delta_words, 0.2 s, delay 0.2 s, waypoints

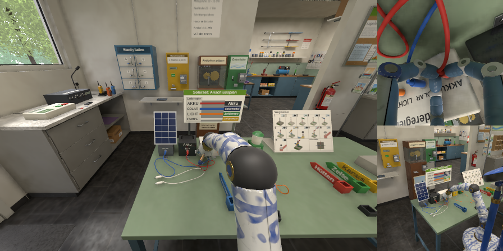R 103 525 651, -1 80 60, -54 -51 67, 7, tips 0 -10 131, 13 8 132, -8 -3 130. Base. Camera 1328, 0 44 90, 100 0 0

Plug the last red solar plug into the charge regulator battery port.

R right 1 away 9 tipaway 1 close 7t500509494i484490488m512501491 B500500500
